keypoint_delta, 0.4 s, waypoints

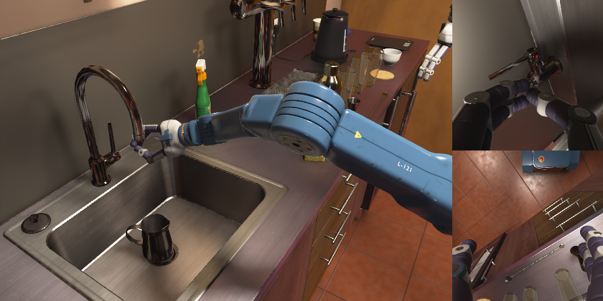R 651 434 1065, 0 100 0, -92 0 -38, 126, tips 0 -75 146, 12 74 147, -12 74 147. L -238 533 818, -88 38 28, 14 78 -61, 0, tips 0 7 142, 12 -5 144, -12 -5 144. Camera 1566, -1 56 83, 100 1 0

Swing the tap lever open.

R500500500499499500499499500 L480476510489470510505480528t500504502i500498502m500498502
